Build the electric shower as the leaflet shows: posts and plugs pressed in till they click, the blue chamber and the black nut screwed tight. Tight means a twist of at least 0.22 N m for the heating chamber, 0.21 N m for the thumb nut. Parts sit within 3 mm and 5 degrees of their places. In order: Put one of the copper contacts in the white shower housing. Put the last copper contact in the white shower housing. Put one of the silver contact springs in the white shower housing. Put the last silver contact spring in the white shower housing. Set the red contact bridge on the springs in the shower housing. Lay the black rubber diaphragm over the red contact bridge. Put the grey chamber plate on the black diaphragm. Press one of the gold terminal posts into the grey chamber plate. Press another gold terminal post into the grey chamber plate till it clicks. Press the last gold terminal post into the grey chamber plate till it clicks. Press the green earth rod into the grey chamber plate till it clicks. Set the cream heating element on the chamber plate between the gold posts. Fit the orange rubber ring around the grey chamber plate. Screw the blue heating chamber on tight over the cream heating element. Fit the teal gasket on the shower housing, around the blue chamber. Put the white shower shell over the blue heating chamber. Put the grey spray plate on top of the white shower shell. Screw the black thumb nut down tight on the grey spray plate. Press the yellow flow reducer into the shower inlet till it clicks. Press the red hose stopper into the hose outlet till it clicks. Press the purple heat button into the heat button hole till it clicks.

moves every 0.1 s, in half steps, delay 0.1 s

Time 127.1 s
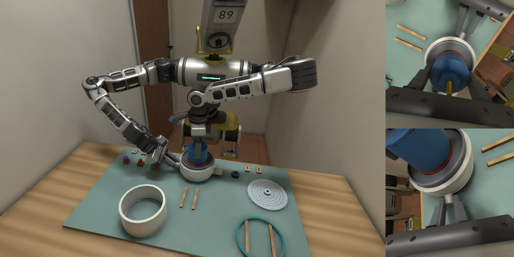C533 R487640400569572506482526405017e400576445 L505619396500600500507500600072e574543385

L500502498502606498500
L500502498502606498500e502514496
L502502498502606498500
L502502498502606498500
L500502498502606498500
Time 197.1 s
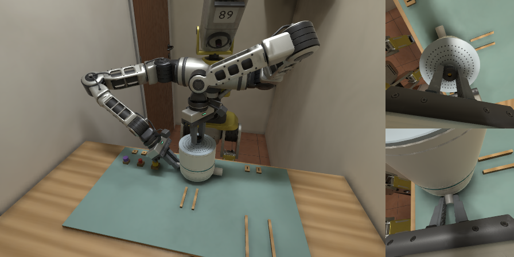C533 R487640400566574487481499402017e398574449 L506607396500600499430499429027e572524395

L500500500500524500500
L500500500500566500500
L500500500500596500500
L500500500500606500500
L500500500500608500500
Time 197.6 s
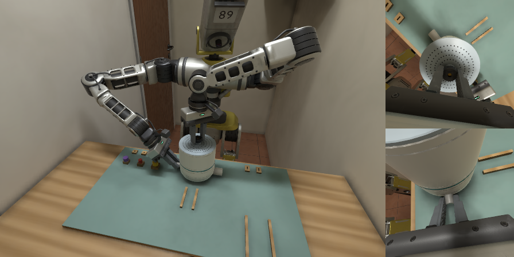C533 R487640400566574487481499402017e398574449 L506607396500600499407499462027e573527393

L500500500500608500500
L500500500500606500500e505524488
L500500500500606498500
L500500500500606498500
L500500500500606500500
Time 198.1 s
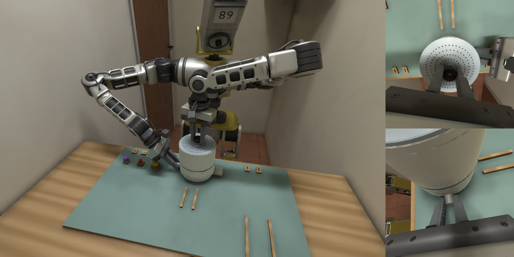C533 R487640400566574487481499402017e398574449 L506607396500600500423500564027e576536388

L500500500500608500500
L500500500500608498500
L500500498500606498500e499516494
L500502498500606500500
L500502500500606500500
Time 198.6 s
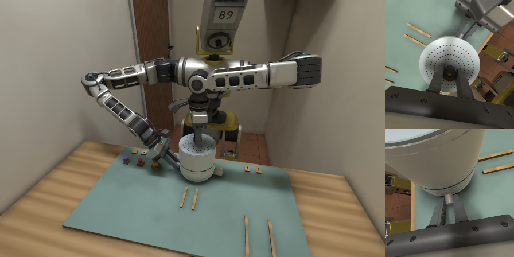C533 R487640400566574487481499402017e398574449 L506607396500600500501500600027e576541386

L500500500500608500500
L500500500500608500500
L500500500500606500500
L500500500498606500500e500514496
L500500500498608500500
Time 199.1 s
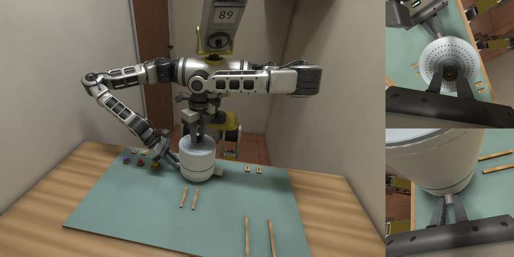C533 R487640400566574487481499402017e398574449 L506607396500600501584500555027e577547384

L500502498500608500500
L498502498500606500500e496512498
L498502498500606500500
L500500500498608500500
L500500500498608500500
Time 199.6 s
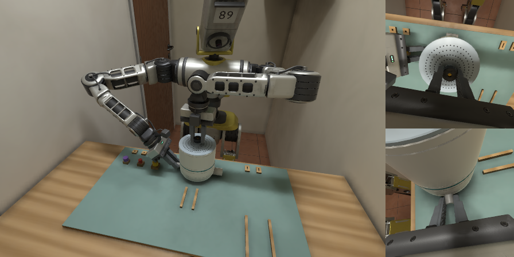C533 R487640400566574486481499402017e398574449 L506607396501600500592499461027e576551383

L500500500500608500500
L498502498500606500500
L498500500500606500500e500508498
L500500498500584500500
L500500500500542502500
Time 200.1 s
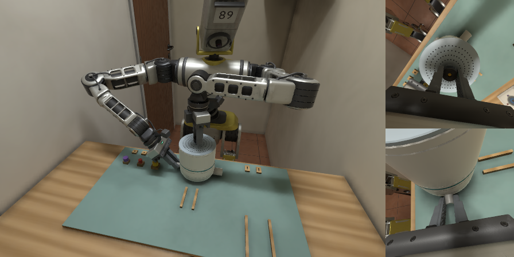C533 R487640400566574487481499402017e398574449 L506607396501600500519500402027e576555383

hold
hold
L498502500500500500510
hold
hold
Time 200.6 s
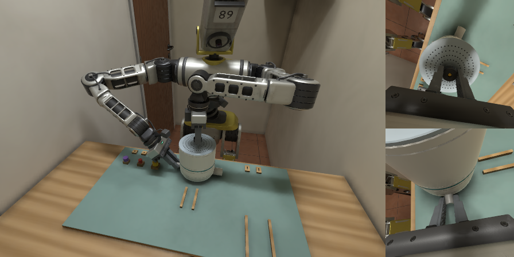C533 R487640400566574486481499402017e398574449 L506607396500600499500499400027e576555383

hold
L500500498500494500500
L500500498500456500500
L500500500500416500500
L500500500500398500500
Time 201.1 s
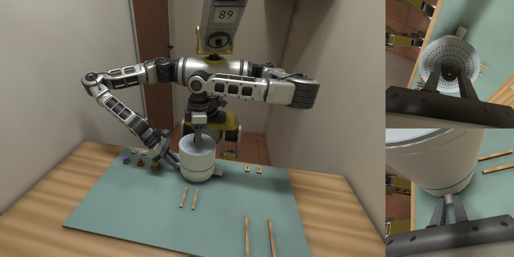C533 R487640400566574486481499402017e398574449 L506607396500600499522499402037e576554383

L500500500500394500500e500480504
L500500500500392500500
L500498500500392500500
L500500500500394502500
L500500498500394502500
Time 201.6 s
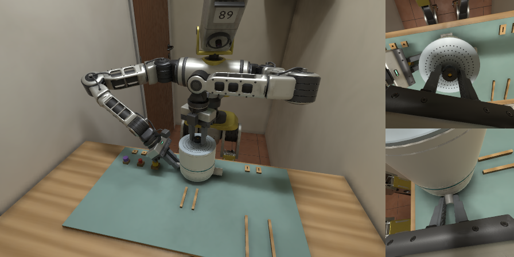C533 R487640400566574487481499402017e398574449 L506607396501600500589499454037e576551383

L500500500500394500500
L500500500500394500500e502482504
L500500500500394500500
L500500498500392500500
L498500500500392500500
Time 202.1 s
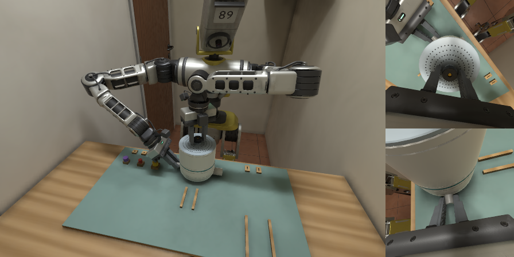C533 R487640400566574487481499402017e398574449 L506607396501600500583500556037e576546384

L500500500500394502500e501478506
L500502500500394502500
L500500500500394500500
L500500500500394500500
L500500498500392500500e499474510
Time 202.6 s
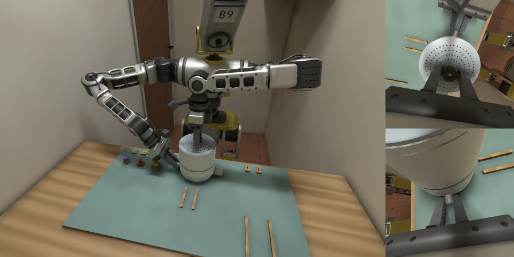C533 R487640400566574487481499402017e398574449 L506607396500600500509500600037e576542386

L500500500500392500500
L498500500500394500500
L500500500500394500500
L500500500500394500500
L500500500500394500500e494470516
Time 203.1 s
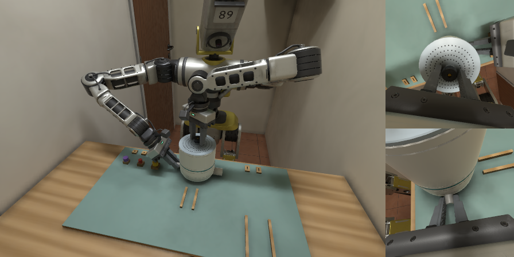C533 R487640400566574487481499402017e398574449 L506607396500600500422500562037e576536388

L500500500500394502500
L500500500500392500500
L500500500500392500500
L500500498500394500500
L500500498500402500500
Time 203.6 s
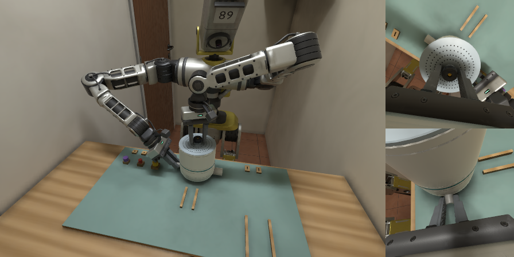C533 R487640400566574487481499402017e398574449 L506607396500600500405500469037e574528392

L500500500500436500500
hold
L500500500
L500500500500500500463
hold
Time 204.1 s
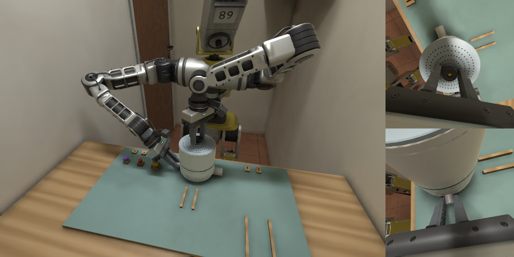C533 R487640400566574487481499402017e398574449 L506607396500600499430499429037e573525395

hold
hold
L500500498500508500500
L500500498500544500500
L500500500500580500500
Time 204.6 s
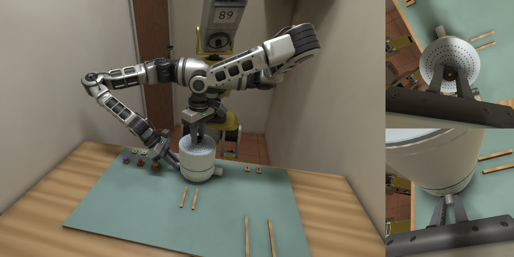C533 R487640400566574487481499402017e398574449 L506607396500600499428499430027e573525395

L500500500500600500500
L500502500500604500500
L500502498500604500500e505524486
L498502500500602500500
L500502500500602500500
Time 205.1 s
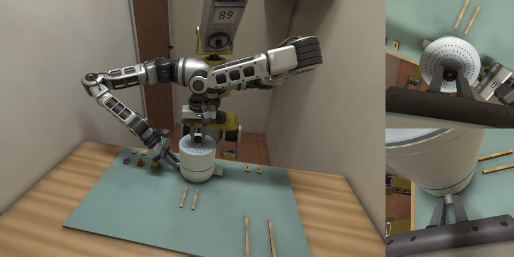C533 R487640400566574487481499402017e398574449 L506607396499600500402499518027e575533390

L500502500500604500500
L500502500500604500500
L500502500500604500500
L500502500500604500500
L500502500500604500500e499516494
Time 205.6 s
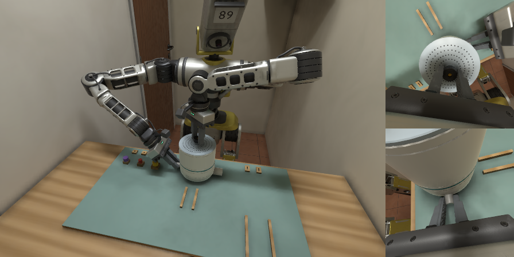C533 R487640400566574487481499402017e398574449 L506607396499600500449499586027e576539387

L500502498500604500500
L500502498500604500500
L500502498500602500500
L500502498500604500500
L500502498500604500500
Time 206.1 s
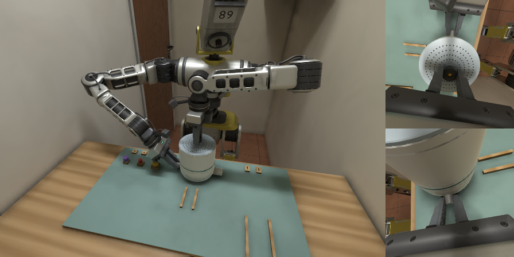C533 R487640400566574487481499402017e398574449 L506607396500600500540500592027e577544385

L500502498500604500500
L500502498500604500500e498510498
L500502498500604500500
L500502498500602500500
L500502498500600500500
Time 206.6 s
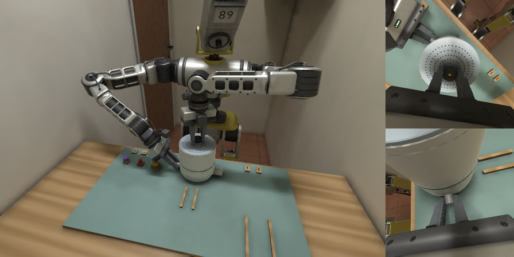C533 R487640400566574486481499402017e398574449 L506607396500600500599500511027e576549384

L500502498500584500500
L500502498500566500500
L500502498500558500500
R498506502 L500502498500554500500
L500502500500536500500
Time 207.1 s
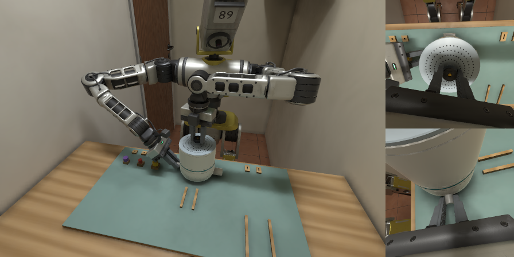C533 R487640400566574486480499402017e398574449 L506607396500600500585500448027e576552383

hold
hold
R498504500
R500502500500500500519 L500502500500504500512
hold
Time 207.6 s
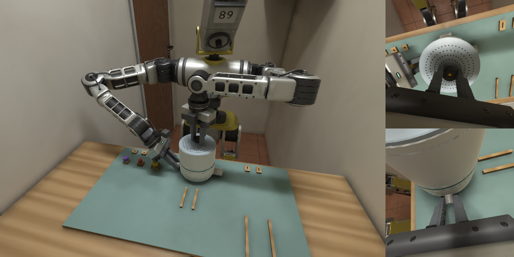C533 R487640400566574486480499402026e398574450 L506607396500600500580500439028e576553383

R500500500
hold
R500496500 L500498500
R500482500 L500490500
R498466500 L500480500
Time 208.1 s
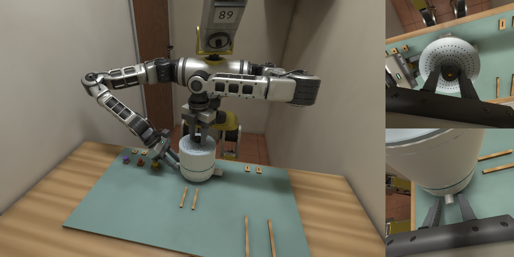C533 R487640400566574486480500402036e398574450 L506607396500600500579500438038e577553383

R494452497 L500476500
R485448490500498498500 L500480500500492500500
R456462474500500496500 L500488498500458500500
R426482458499500494500 L498496500500420500500e499476506
R408496451499500492500 L498500500500400500500
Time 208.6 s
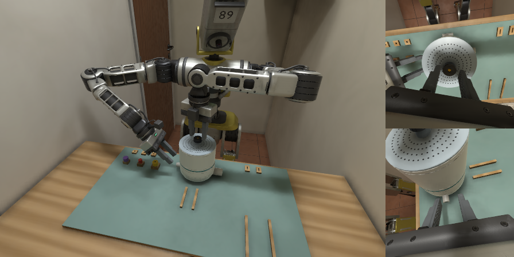C533 R481629396567573486480500402036e396571454 L506602396500600500590500456038e577550384

R405500446499498492497 L500500500500396500500
R407502444499498492500 L500500500500396500500
R407502446499500492500 L500500500500396500500
R411502449499500494500e506504480 L500500500500396500500
R416502451499500494500e509504475 L500500500500398500500
